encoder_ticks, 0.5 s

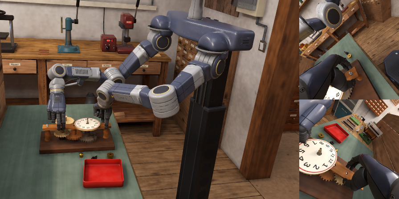R joints 9 51 -22 50 51 -85 -69, 600 -95 105, 0 0 -100, 21 98 0, 31, tips 16 24 124, 24 70 126, 6 70 125, -10 40 64, -21 39 57. L joints 21 73 -101 84 101 -49 -48, 408 -54 105, 0 0 -100, 21 98 0, 32, tips 15 -23 124, 23 -70 126, 7 -69 126, -10 -40 64, -21 -39 58. Torso joints 693. Base. Camera 870 1187 777, -44 -81 -38, -89 45 9
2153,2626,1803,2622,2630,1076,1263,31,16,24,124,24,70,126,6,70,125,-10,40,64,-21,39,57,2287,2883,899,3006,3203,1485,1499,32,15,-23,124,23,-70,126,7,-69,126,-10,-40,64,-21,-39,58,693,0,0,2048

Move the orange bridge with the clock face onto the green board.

2153,2632,1804,2635,2630,1062,1275,16,16,38,121,23,59,124,6,64,123,-10,40,60,-21,40,53,2290,2895,909,3016,3206,1475,1510,16,16,-38,121,23,-61,123,6,-60,123,-10,-40,59,-20,-39,54,693,0,0,2048
